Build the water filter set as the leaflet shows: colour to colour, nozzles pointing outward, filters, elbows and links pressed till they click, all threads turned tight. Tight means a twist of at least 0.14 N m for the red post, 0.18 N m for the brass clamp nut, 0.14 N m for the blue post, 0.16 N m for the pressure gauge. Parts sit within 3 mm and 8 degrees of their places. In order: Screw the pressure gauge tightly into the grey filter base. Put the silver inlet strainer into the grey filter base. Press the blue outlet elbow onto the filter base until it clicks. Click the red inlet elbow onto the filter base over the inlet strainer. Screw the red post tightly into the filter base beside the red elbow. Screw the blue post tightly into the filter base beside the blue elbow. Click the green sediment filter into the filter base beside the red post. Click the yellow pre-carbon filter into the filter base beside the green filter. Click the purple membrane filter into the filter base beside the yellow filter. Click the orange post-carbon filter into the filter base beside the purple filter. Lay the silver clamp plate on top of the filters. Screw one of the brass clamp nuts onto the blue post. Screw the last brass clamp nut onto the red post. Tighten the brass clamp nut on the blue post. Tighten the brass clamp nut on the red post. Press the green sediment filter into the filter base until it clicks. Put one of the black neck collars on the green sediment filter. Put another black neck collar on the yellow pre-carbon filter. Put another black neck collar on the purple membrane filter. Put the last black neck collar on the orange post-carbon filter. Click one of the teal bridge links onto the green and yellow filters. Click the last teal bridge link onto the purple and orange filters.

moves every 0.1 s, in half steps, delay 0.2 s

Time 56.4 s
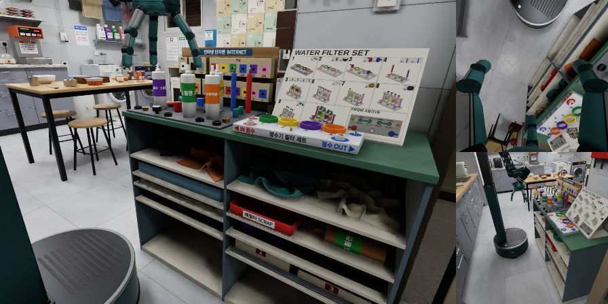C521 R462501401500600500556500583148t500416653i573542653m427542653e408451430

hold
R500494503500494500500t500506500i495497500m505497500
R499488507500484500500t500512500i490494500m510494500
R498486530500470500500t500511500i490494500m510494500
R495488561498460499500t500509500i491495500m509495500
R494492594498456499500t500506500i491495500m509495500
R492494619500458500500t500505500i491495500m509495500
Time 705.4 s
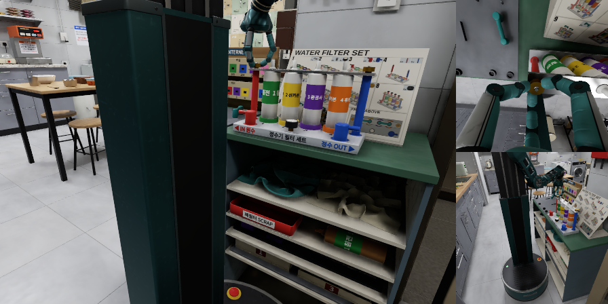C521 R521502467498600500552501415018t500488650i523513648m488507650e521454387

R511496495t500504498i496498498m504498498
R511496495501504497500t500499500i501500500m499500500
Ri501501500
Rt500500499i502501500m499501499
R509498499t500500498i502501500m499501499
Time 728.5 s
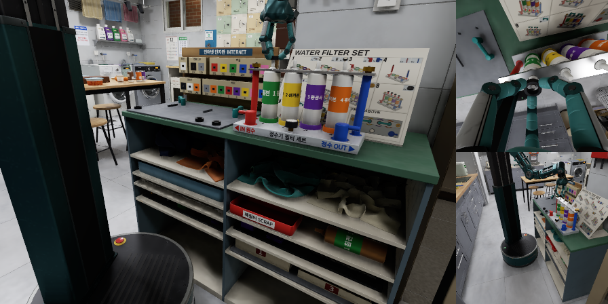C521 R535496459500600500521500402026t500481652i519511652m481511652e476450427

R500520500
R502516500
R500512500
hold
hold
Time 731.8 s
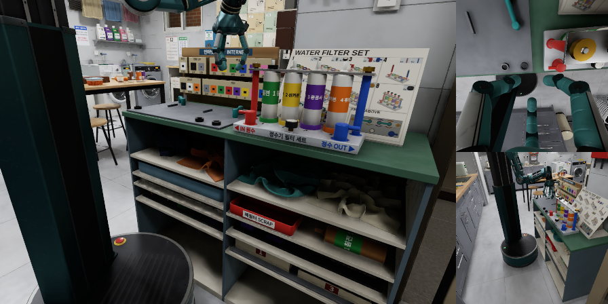C521 R498507464500600500540500409046t500469653i527515652m473516652e447463424

R428594532500478500500
R436590532500478500500
R446580529502478500500
R459564524502480500500
R475546515502484500500
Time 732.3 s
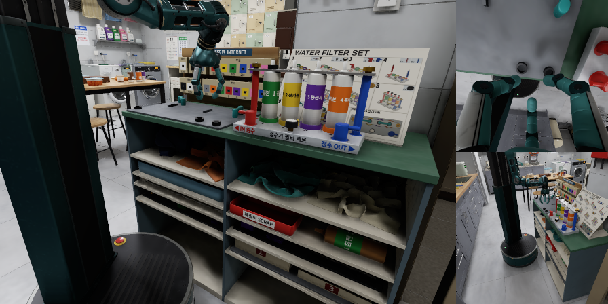C521 R479531472500600499557499418046t500469653i527515652m473516652e435466421

R488528509502488500500
hold
hold
R500500500
hold
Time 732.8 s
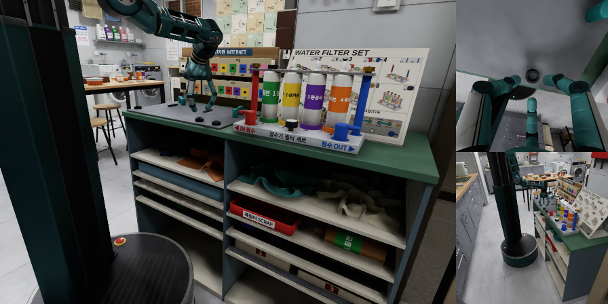C521 R474539475500600500566500425046t500469653i527515652m473516652e435466422

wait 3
R502516502
R502534502
R502540502498500502500
R502538502t500503500i498499500m502499500
R502528502t500505500i496498500m504498500
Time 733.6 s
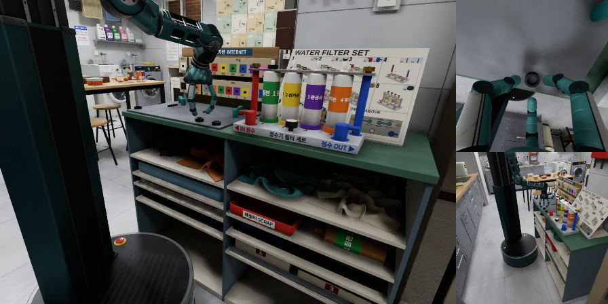C521 R474544475500600500566500425046t500469653i527515652m473516652e436465423

R498518498t500505500
R500508500t500505500i496498500m504498500
Rt500505500i496498500m504498500
Rt500505500i496498500m504498500
Rt500505500i496497500m504498500
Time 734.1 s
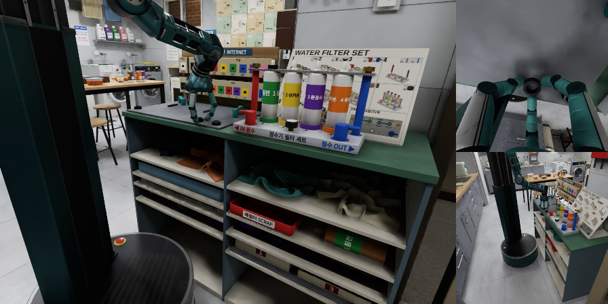C521 R475549475499600500566500425035t500475653i523513652m477513652e439465426

Rt500505500i495497500m504498500
Rt500501500i499499500m501500500
R498502498500500500500t500505497i494496497m506497497
Rt500509495i488493494m512493494
R498498500t500512494i484491492m515491492
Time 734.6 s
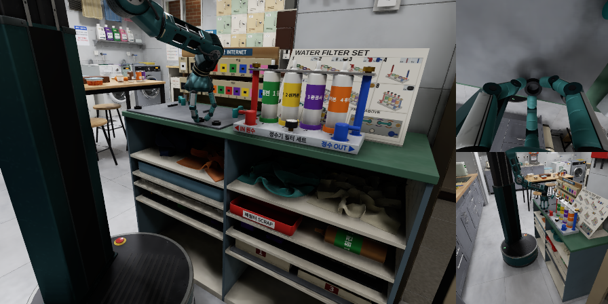C521 R475549475500600500566500425029t500480653i521512653m480512653e439465425

R500486500500502500500
R504468498500504500500
R515450489500512500500
R531438478500522500500
R552424467500528500500
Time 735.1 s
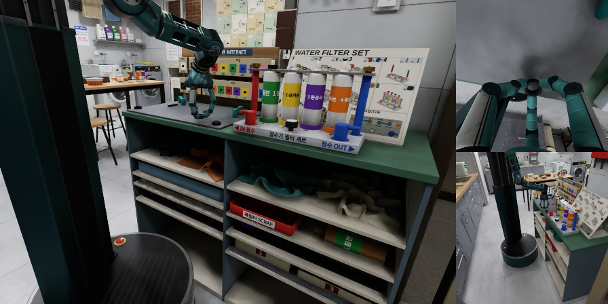C521 R475545475500600500564500423026t500481652i520511652m481511652e437465424

R566414458500530500500
R573410454500530500500
R577412452500526500500
R581414451498522500500
R583416451498520500500
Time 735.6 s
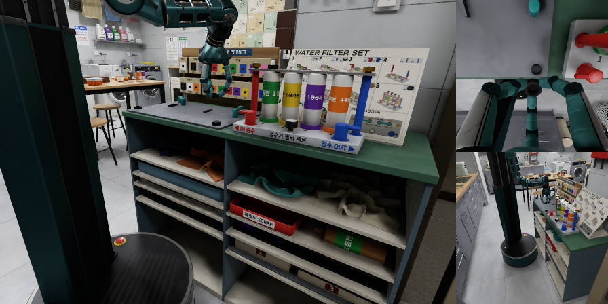C521 R490524465500600501543501409026t500481652i520511652m481511652e437465421

R587420451498518500500
R591424453498516500500
R598430456498514500500
R604438464500512500500
R613448476500508500500
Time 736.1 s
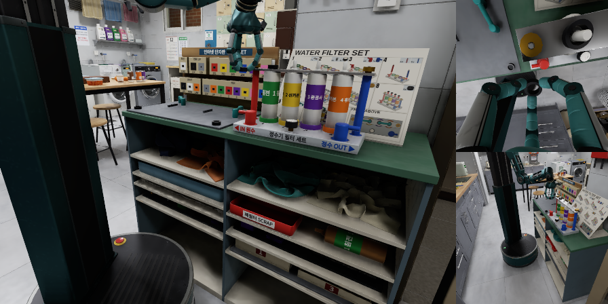C521 R513503452500600500527500404026t500481652i520511652m481511652e453462422

R617460487
R608476500500502498500
R595488507500502498500
R569500508
R542508506500502498500
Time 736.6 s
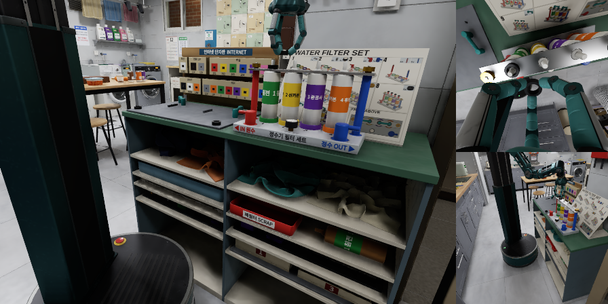C521 R542492448499600500522501402026t500481652i520511652m481511652e479448423

R516508503
R504504502
hold
hold
hold
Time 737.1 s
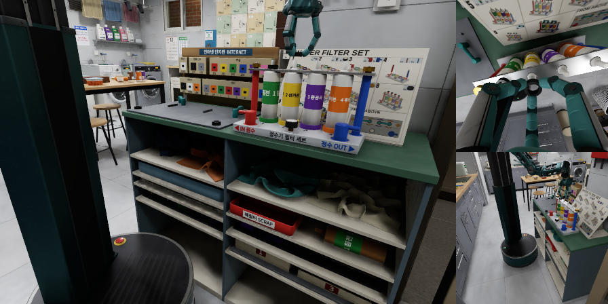C521 R550493449500600500520500402026t500481652i520511652m481511652e488440424

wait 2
R500500502
R500502504
R500504504
R498508502498500500500
R498514502
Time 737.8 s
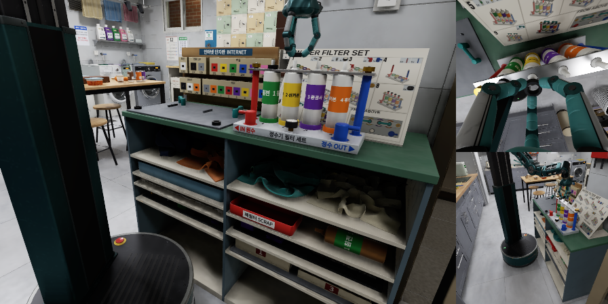C521 R550494450500600500521500402026t500481652i520511652m481511652e488440424

R500520500
R500522500
R500520500
R500520500
R500518500
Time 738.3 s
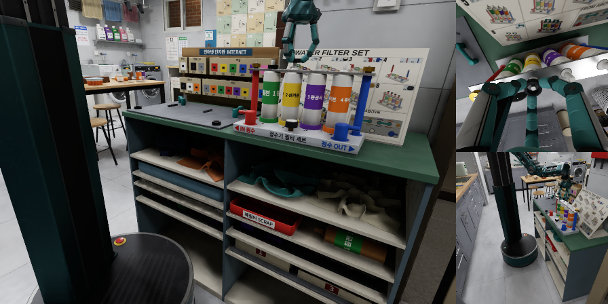C521 R550498450500600499520499402026t500481652i520511652m481511652e488440424

R500516500
R500512500
hold
hold
hold
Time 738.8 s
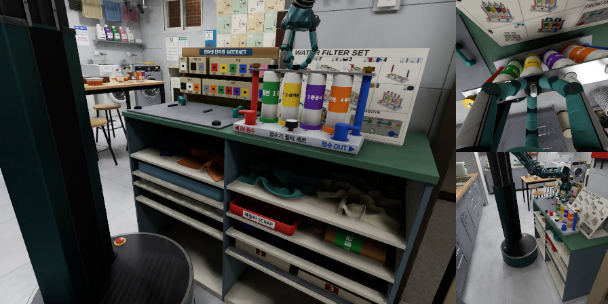C521 R550502450500600499521499402026t500481652i520511652m481511652e488440424

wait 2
Rt500505498i492496497m507496497
Rt500499500i499500500m501500500
Ri501500500m499500500
Rt500499500i501501500m499501500
Rt500498500i502501500m498501500
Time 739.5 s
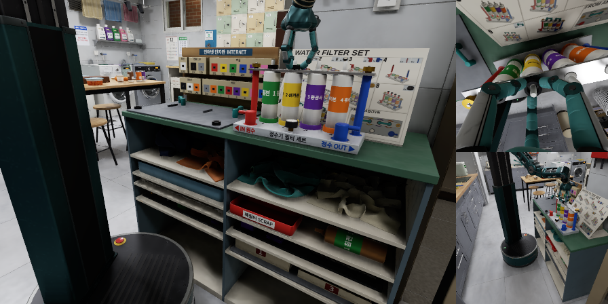C521 R550502450500600499520499402027t500480652i520512652m481511652e488440424

Rt500497500i502501500m498501500
Rt500491500i506504500m493504500
Ri505503500m495503500
Rt500494500
hold
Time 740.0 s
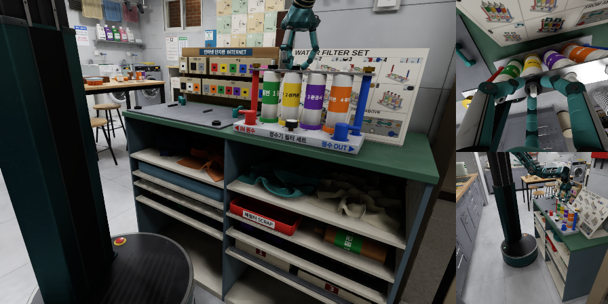C521 R550502450500600499521499402036t500475652i524514653m477513652e488440424

hold
R500498500
R500488500m499500500
R500470500
R488458493502498496500
R463456482503494490500
